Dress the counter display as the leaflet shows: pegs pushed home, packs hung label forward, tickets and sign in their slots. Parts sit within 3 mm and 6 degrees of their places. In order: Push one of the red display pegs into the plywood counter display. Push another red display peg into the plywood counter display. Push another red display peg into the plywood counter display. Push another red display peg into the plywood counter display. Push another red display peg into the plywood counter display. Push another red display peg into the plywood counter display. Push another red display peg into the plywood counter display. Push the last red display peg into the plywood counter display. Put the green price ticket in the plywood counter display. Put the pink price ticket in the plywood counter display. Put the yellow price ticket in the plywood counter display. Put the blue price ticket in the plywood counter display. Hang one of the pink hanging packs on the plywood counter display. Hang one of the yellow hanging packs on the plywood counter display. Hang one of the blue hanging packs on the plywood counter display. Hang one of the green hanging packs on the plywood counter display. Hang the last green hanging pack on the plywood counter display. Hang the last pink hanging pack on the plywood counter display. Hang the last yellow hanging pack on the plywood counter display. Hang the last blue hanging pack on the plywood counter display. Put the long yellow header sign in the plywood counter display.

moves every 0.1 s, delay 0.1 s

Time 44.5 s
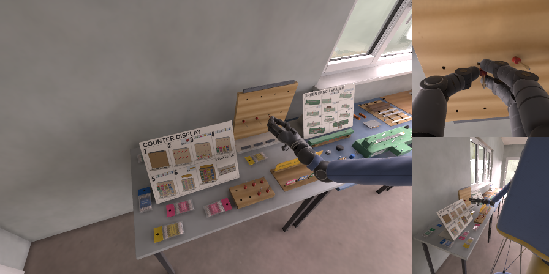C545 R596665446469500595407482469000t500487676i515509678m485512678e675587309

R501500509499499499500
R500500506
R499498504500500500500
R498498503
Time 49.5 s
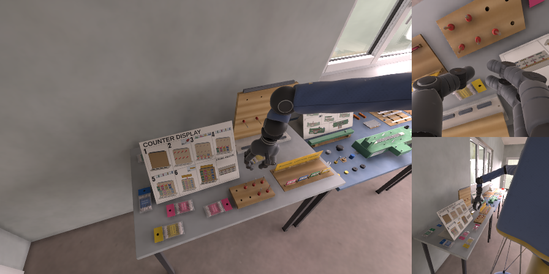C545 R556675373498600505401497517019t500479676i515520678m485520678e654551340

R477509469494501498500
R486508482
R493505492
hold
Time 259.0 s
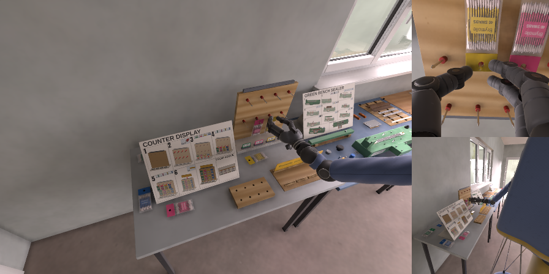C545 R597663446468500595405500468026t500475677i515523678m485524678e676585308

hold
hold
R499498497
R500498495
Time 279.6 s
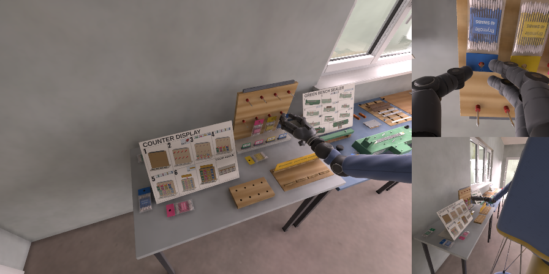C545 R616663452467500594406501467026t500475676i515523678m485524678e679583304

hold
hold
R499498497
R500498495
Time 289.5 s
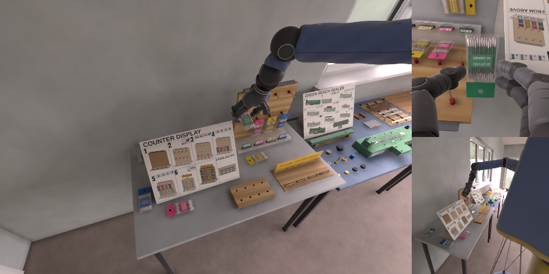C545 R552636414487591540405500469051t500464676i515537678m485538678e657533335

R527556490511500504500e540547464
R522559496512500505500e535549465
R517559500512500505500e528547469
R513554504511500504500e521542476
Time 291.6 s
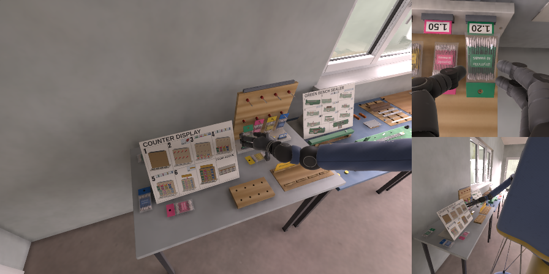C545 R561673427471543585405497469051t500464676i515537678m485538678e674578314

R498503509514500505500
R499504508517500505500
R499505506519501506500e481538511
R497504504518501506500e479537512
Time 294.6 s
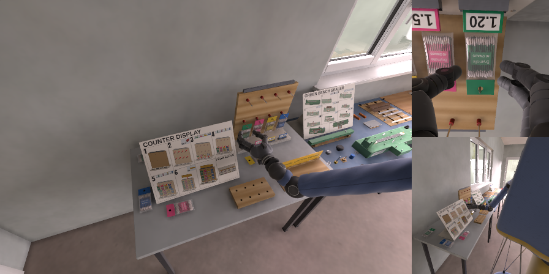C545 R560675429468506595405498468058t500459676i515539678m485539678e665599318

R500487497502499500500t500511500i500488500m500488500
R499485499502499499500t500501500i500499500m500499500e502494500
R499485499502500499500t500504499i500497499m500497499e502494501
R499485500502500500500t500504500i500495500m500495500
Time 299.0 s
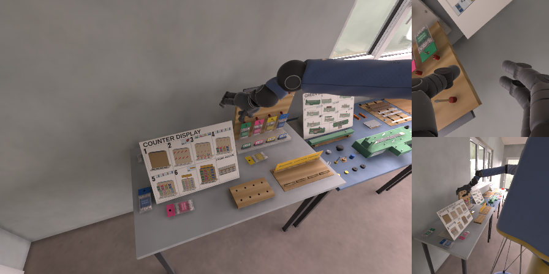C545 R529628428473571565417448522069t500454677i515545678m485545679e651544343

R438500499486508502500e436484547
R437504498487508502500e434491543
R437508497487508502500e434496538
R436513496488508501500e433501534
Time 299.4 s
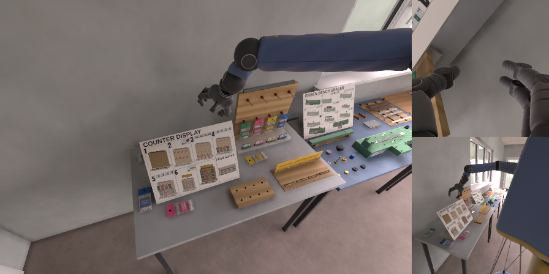C545 R503629428477582552423452542069t500454677i515545678m485545679e622538362

R436516495489507501500e432506530
R438518495490507501500e432510526
R440520495490508501500e435512521
R441523494490508501500
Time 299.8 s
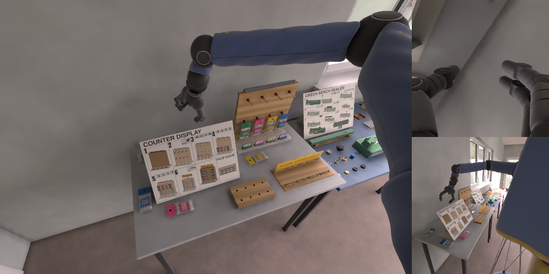C545 R477637426481590540430459558069t500454677i515545678m485545679e593541373

R442527493490508500500
R442529494490508500500
R443533493490509499500e434524506
R445535493489509499500
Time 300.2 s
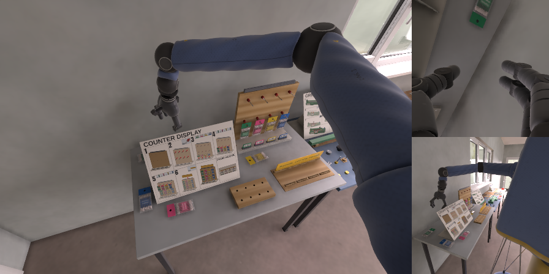C545 R452650424485595527438470573069t500454677i515545678m485545679e564550378

R448538493489510499500
R452542493488512498500e432532493
R459545493487513497500e430527489
R470544495487512497500e435515487
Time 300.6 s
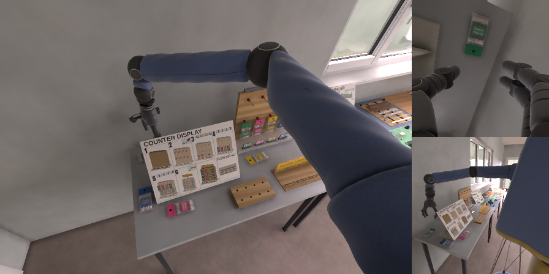C545 R431669420491599510451487586069t500454677i515545678m485545679e533563375

R482538497490510497500e449514487
R492522500495506499500e471511492
R498514499e488512496
R501505499
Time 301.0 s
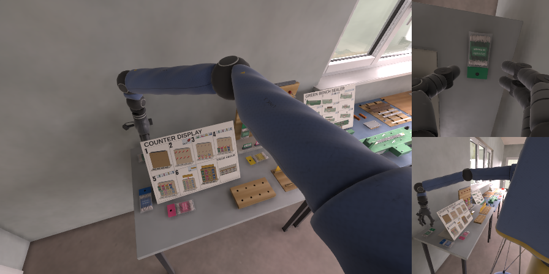C545 R424683420495600497462501592069t500454677i515545678m485545679e520566372

R501501498501500500500
hold
hold
hold
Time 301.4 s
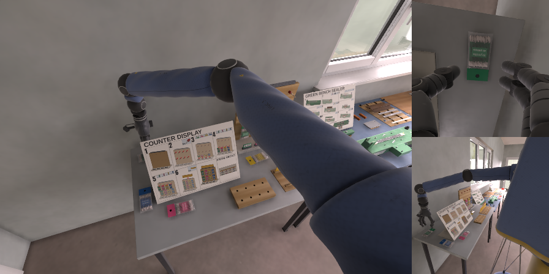C545 R424684419495600498462500592069t500454677i515545678m485545679e520567372

hold
R501499499
hold
hold
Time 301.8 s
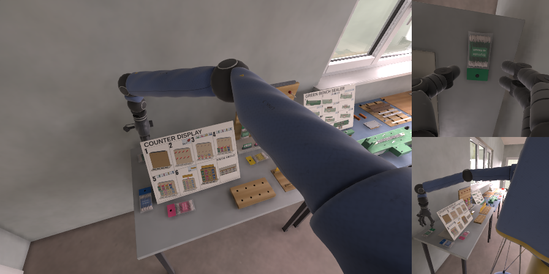C545 R424684420495600498462500592069t500454677i515545678m485545679e520567372

hold
R499513497500501500500
R499527495500502500500
R498532495
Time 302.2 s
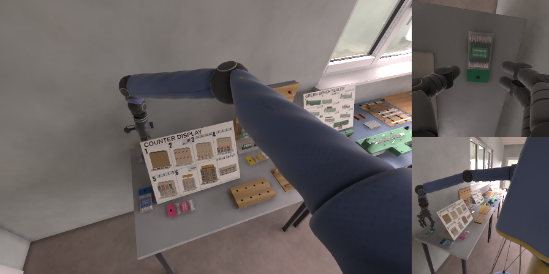C545 R424690419495600498463500593069t500454677i515545678m485545679e520571371

R498528497500501500500
R498521497
R499513497
hold
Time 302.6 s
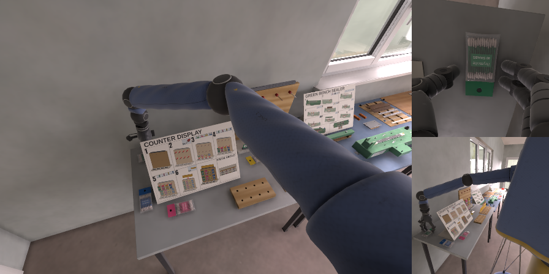C545 R424700418495600498464500593069t500454677i515545678m485545678e517578369

R500500499
hold
hold
R500500499t500505500i500495500m500495500
hold
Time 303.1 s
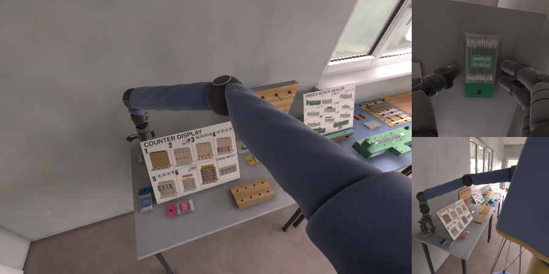C545 R424700418495600499464500593068t500454677i515544678m485544678e517578370

Rt500505500i500495500m500495500
Rt500505500i500494500m500495500
Rt500505500i500494500m500495500
Rt500505500i500494500m500495500
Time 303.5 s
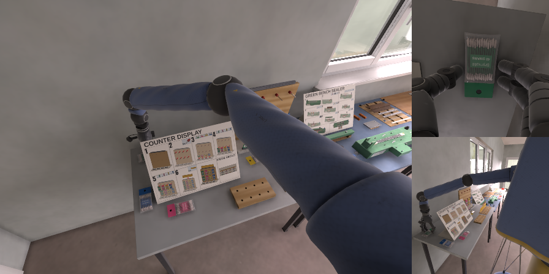C545 R424700418495600499464499593057t500460677i515538679m485542678e518578370

Rt500502500i500499500m500495500
Rt500500499m500495500
Rm500495500
Rm500495500
Rm500495500
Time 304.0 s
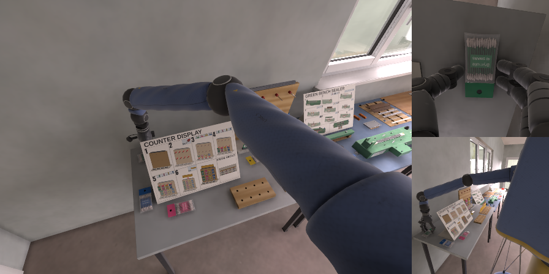C545 R424700418495600499464499593055t500461676i515538679m485539678e518578370

Rm500495499
Rt500500501m500495500
Ri500498499m500499500
Rt500503500i500496499m500498500
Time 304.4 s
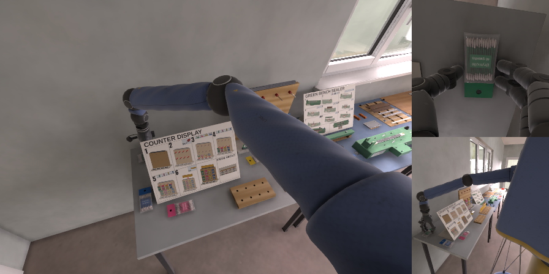C545 R424700418495600499464499593054t500460677i515537679m485537678e517578370

Rt500507498i500494498m500496499
Rt500509498i500494499m500494499
Ri500494499
R500492498i500493499m500493499
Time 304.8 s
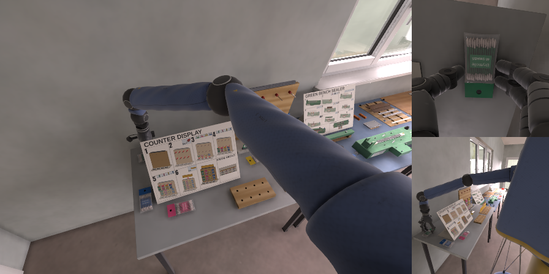C545 R424700418495600499464500593051t500462676i515536678m485537678e517578370

R501479498500499500500e501486503
R505462499502496501500
R511448500504492501500
R520441500504491501500
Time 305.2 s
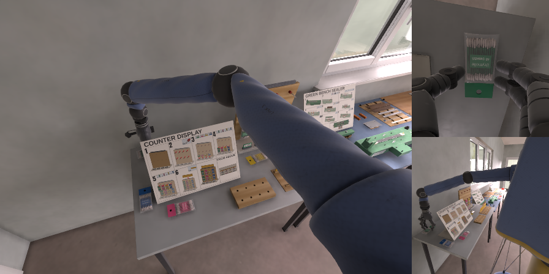C545 R426686418494600502458496591051t500462676i515535678m485536678e525567373

R527440499504491501500e539460512
R533442499504491500500e543458509
R537445500504492500500e545462506
R540447500503492500500e546464503
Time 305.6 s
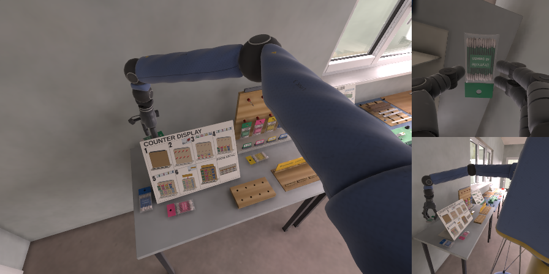C545 R439661418492599508447489584051t500462676i515535678m485536678e545549377

R542449499503492500500
R545452497504492499500
R548453497504492499500
R550458495504491499500e553473493
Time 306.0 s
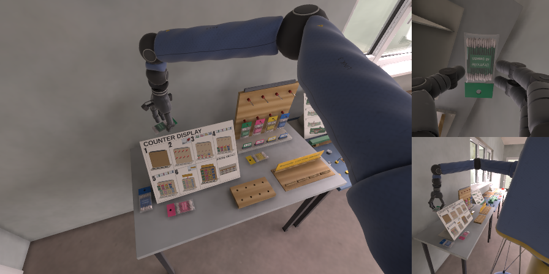C545 R458639418491599514437483576051t500462676i515535678m485536678e568534376

R552462494505490499500e555474490
R553467492506489499500e559476486
R555473490506488499500e560482483
R558478489507486498500e563488480
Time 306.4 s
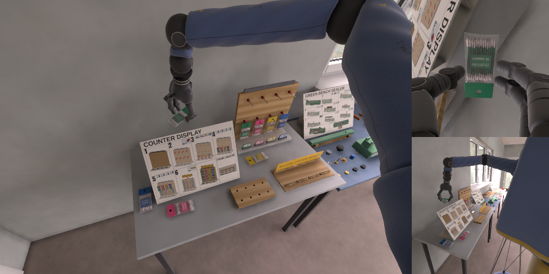C545 R482626415488597522426477563051t500462676i515535678m485536678e594524370

R560484489508485497500e565493477
R562492488509484497500e567498473
R563498488510484496500e570504469
R563505489511484496500e568511466
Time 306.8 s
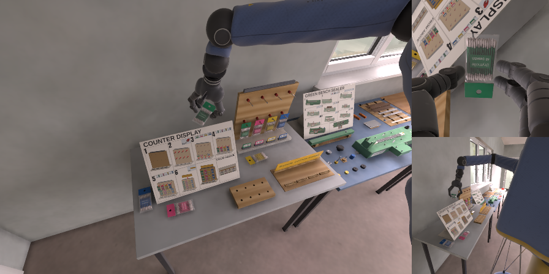C545 R509622411486593533412473540051t500462676i515535678m485536678e623522358

R563509492511484495500e568516462
R562513495511484494500e566521459
R560517498511484494500e563526456
R559520501511484493500e561528452
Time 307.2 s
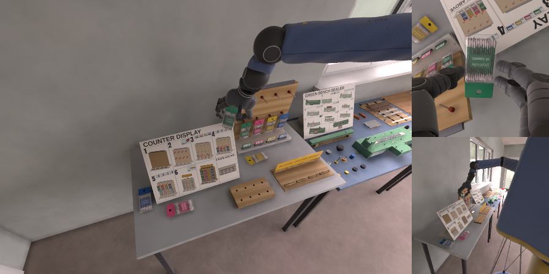C545 R536628409483588544404476512051t500462676i515535678m485536678e650530341

R558522504512484493500e557533449
R553522507513483492500e552532447
R546521510514483491500e543531451
R533516511514484491500e532525460
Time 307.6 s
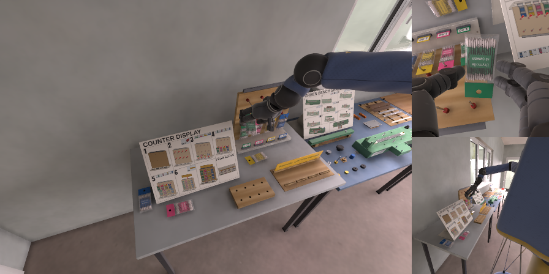C545 R559638413481581556402488484051t500462676i515535678m485536678e671542321

R519510510513487491500
R506504509510491494500
R499501507505495497500
R497498504
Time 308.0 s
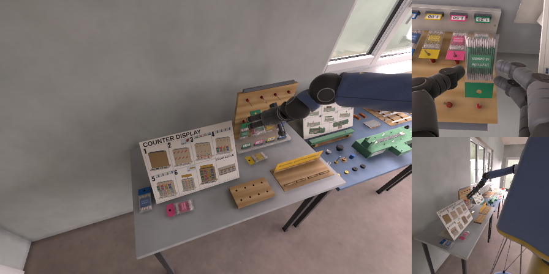C545 R564641418480575563405500469051t500462676i515535678m485536678e676547314

hold
hold
hold
hold
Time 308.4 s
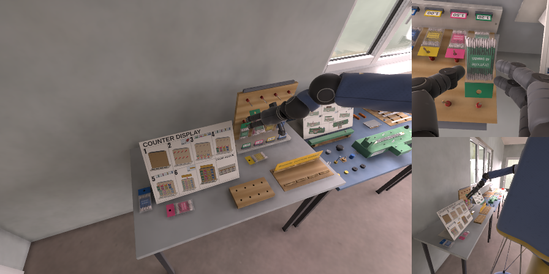C545 R564641418479574563405500469051t500462676i515535678m485536678e676547314

hold
R497498499t500508498i500494499m500495499
hold
hold
hold
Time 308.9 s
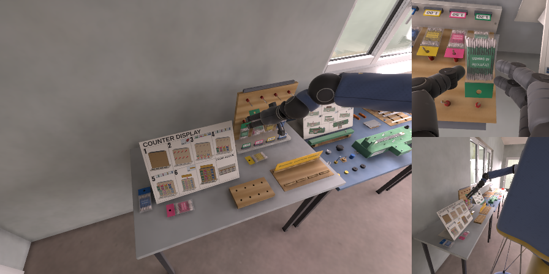C545 R564641418479574563405500469051t500462676i515535678m485536678e675547314

R496499501509500504500
R494499504517500507500
R497500504519500507500
R497499505519500507500
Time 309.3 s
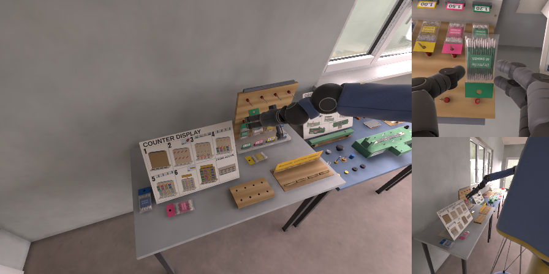C545 R562641420475563574405499469051t500462676i515535678m485536678e680555308

R497500504518500507500e510525481
R497499505517500507500
R496499507516500506500
R497500509513500505500
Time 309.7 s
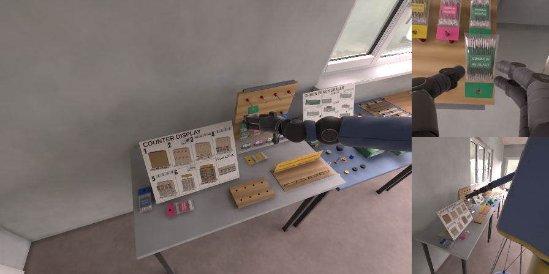C545 R561641423471541586405498469051t500462676i515535678m485536678e682565304

R497500510509500503500
R497500510507500502500
R496500510508500503500
R498502510510500503500
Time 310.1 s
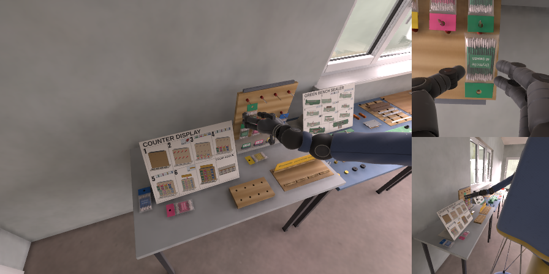C545 R560641428469529591405498468051t500462676i515535678m485536678e679571307

R499503508512500504500
R500502506512501504500
R499501503510501503500e490517511
R498501502508500502500
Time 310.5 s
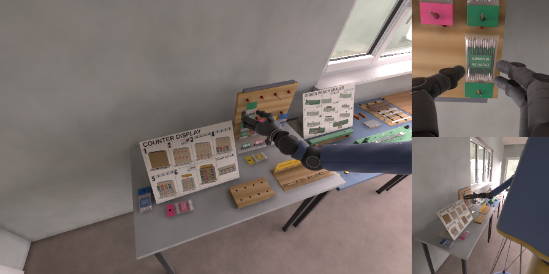C545 R560642432468513594405499468051t500462676i515535678m485536678e675578311

R496501500506500502500
R497501499504501501500
hold
R498499499501500500500
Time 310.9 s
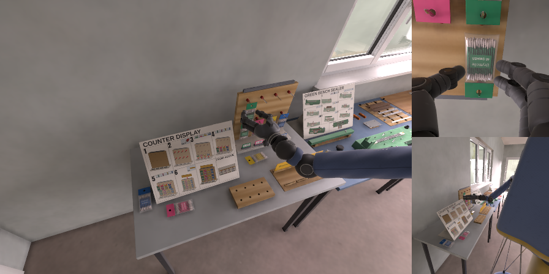C545 R559643432468506595405499468051t500462676i515535678m485536678e673582313

hold
hold
Rt500504499i500497500m500497500
Rt500501500i500499500m500499500
Rt500499500i500501500m500501500
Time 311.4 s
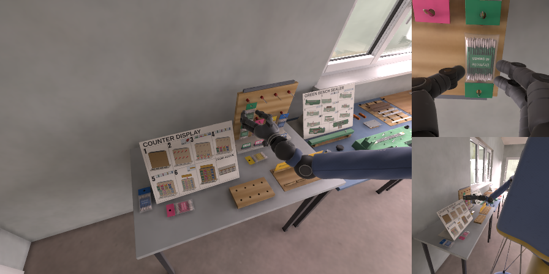C545 R559643432468505595405499468052t500461676i515536678m485536678e673582314

Rt500497500i500503500m500503500
Rt500496500i500504500m500504500
Rt500495500i500506500m500505500
Rt500497500
Ri500503500
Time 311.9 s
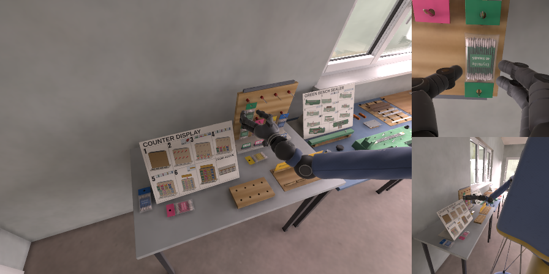C545 R559643432468505595405499468062t500457676i515541678m485541678e673582314

R499498497
R500498495
R501499494
R500499496
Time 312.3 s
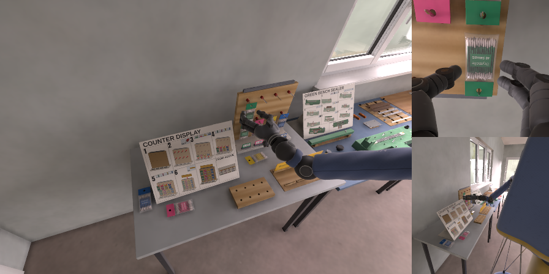C545 R559643431468505595405499468063t500456676i515542678m485542678e674582313

hold
hold
R500497495t500503500i500496500m500497500
R502494491501500500500t500511500i500488500m500488500
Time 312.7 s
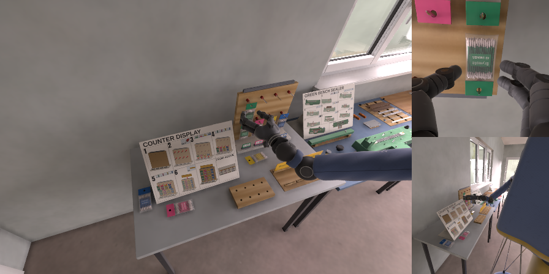C545 R559643430468505595405499468063t500457676i515542678m485542678e674582312

R502490492t500512500i500488500
R500487496501500500500t500512500i500487500m500488500
R499485499502499500500i500494500
R499484500502499500500t500503499i500497499m500497499
